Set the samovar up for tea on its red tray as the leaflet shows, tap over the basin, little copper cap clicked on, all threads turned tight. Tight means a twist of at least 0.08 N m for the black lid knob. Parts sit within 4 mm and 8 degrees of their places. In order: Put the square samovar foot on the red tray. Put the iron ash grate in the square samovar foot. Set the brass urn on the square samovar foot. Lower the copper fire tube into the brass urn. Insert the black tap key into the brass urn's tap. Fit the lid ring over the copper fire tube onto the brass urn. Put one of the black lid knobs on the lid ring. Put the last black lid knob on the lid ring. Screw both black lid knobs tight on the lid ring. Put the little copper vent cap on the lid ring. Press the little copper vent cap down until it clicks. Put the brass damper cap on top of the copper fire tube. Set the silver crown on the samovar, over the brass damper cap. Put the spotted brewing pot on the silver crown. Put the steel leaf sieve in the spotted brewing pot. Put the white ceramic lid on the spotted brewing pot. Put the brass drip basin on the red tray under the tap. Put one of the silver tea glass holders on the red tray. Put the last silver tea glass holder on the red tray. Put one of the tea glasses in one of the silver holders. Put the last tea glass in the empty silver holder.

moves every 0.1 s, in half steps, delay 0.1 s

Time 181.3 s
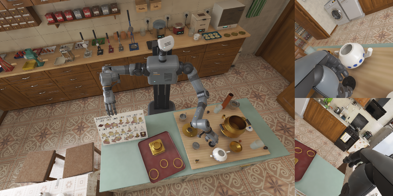C553 R426707385502598483514482403096t517487622i529606623m506607625r482607621e394709490 L609791344500600500415500552023t517473624i525434625m506434624r487459567e613760443

L534504501502478499500
hold
L500500500
hold
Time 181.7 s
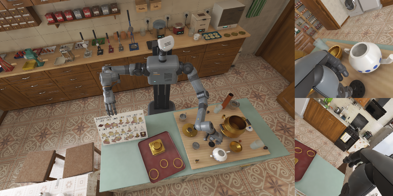C553 R426707385502598483514483403096t517487622i529606623m506607625r482607621e394709490 L618792344500600500406500534023t517473624i525434625m506434624r487459567e612759441

hold
L500526500
L500550500501498502500
L500558500
L502548499500500500500
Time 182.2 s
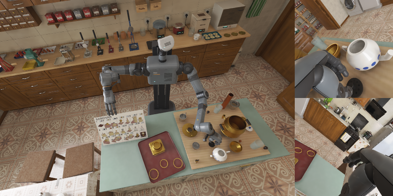C553 R426707386502598483514482403096t517487622i529606623m506607625r482607621e394709490 L618797345500600500406500533023t517473624i525434625m506434624r487459567e611760442

L500528500
hold
L501500502
L501500502
